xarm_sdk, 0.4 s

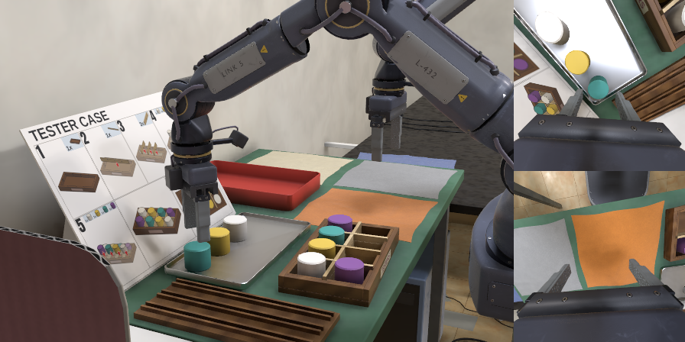R 412 -169 129, 0 0 -100, 0 100 0, 110. L 588 294 78, -1 0 -100, -80 60 1, 61. Base. Camera -7 1102 472, 48 -83 -28, -87 -50 -2
right.set_servo_cartesian([411.9, -169.4, 128.7, -180.0, -0.1, -180.0])
right.set_gripper_position(850)
left.set_servo_cartesian([587.6, 294.4, 77.8, 179.5, -0.5, -126.5])
left.set_gripper_position(471)
base.move(0.0, 0.0, 0.0)

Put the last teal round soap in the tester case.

right.set_servo_cartesian([412.1, -169.5, 128.5, -180.0, 0.0, -180.0])
left.set_servo_cartesian([588.4, 294.6, 48.1, 179.7, -0.2, -126.5])
base.move(0.2, -0.1, 0.0)
